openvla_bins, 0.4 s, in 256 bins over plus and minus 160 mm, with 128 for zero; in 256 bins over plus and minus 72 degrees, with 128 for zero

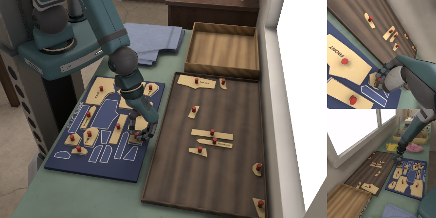R -80 73 959, -38 74 55, 89 45 1, 8, tips 15 35 124, 24 57 126, 6 58 125. Base. Camera 738, 0 -74 -67

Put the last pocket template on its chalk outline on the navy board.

127 130 128 128 129 128 34 128 124 129 128 132 128 128 132 128 128 128 128
